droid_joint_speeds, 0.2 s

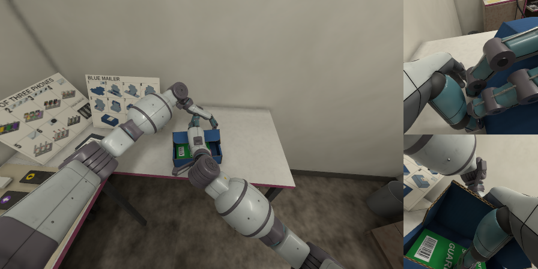R joints 33 20 -45 121 -34 -62 54, 665 17 111, 65 4 -76, 76 4 65, 119, tips 21 -13 152, 30 129 154, 6 128 154. L joints 76 18 -54 66 89 -82 -39, 741 -32 60, -34 -3 -94, -15 99 2, 81, tips 21 -7 153, 30 -108 155, 6 -108 155. Torso joints 503. Base. Head -2 47. Camera 180 -3 651, 69 -2 -73, -3 -100 0

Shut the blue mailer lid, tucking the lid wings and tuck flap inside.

[-0.02, -0.01, 0.01, 0.00, -0.16, 0.11, 0.07, 0.00, 0.000, 0.000, 0.000, 0.000, 0.000, 0.000, 0.000, 0.000, 0.000, 0.00, 0.00, 0.00, 0.00, 0.00, 0.00, 0.00, 0.32, 0.000, 0.000, 0.000, 0.000, 0.000, 0.000, 0.000, 0.000, 0.000, 0.000, 0.000, 0.000, 0.00, 0.00, 0.00]
